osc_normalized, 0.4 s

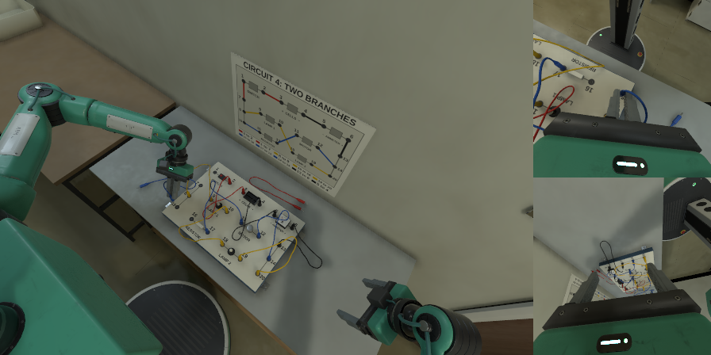R 475 -428 255, 8 45 -89, -99 17 0, 90. L 426 202 103, -55 -18 -81, -30 95 -1, 9. Base. Camera 262 -276 898, 45 28 -84, 61 -79 6

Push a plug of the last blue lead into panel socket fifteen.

[0.000, 0.000, 0.000, 0.000, 0.000, 0.000, -0.64, -0.004, 0.003, -0.015, 0.016, -0.007, 0.014, 1.00, 0.000, 0.000, 0.000]
